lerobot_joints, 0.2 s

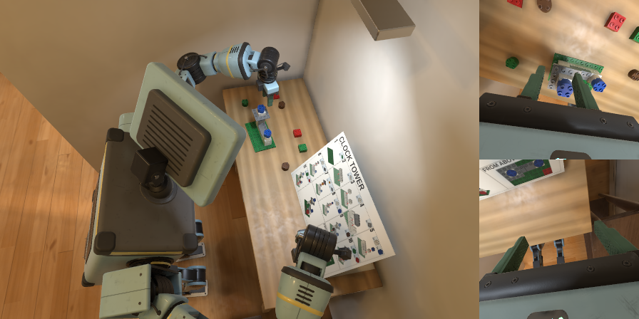R joints 135 43 -87 101 -75 101 -120, 499 -210 204, 0 0 -100, 0 -100 0, 110. L joints 119 68 -74 92 -91 104 -145, 512 458 155, 4 1 -100, 20 -98 0, 46. Torso joints 379. Base. Camera 315 -363 1116, 4 49 -87, 99 -13 -3
{"right_j1.pos": 135.2, "right_j2.pos": 42.5, "right_j3.pos": -87.1, "right_j4.pos": 100.6, "right_j5.pos": -75.4, "right_j6.pos": 101.1, "right_j7.pos": -120.2, "right_grip.pos": 100, "left_j1.pos": 119.3, "left_j2.pos": 67.9, "left_j3.pos": -74.3, "left_j4.pos": 91.7, "left_j5.pos": -90.8, "left_j6.pos": 104.0, "left_j7.pos": -145.1, "left_grip.pos": 42, "t1.pos": 378.6, "forward.pos": 0.0, "left.pos": 0.0, "turn_left.pos": 0.0}

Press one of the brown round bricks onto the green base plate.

{"right_j1.pos": 135.2, "right_j2.pos": 42.6, "right_j3.pos": -87.1, "right_j4.pos": 100.7, "right_j5.pos": -75.4, "right_j6.pos": 101.0, "right_j7.pos": -120.2, "right_grip.pos": 100, "left_j1.pos": 116.2, "left_j2.pos": 66.7, "left_j3.pos": -75.2, "left_j4.pos": 85.7, "left_j5.pos": -95.1, "left_j6.pos": 97.7, "left_j7.pos": -149.0, "left_grip.pos": 42, "t1.pos": 378.7, "forward.pos": -0.1, "left.pos": 0.2, "turn_left.pos": 0.0}
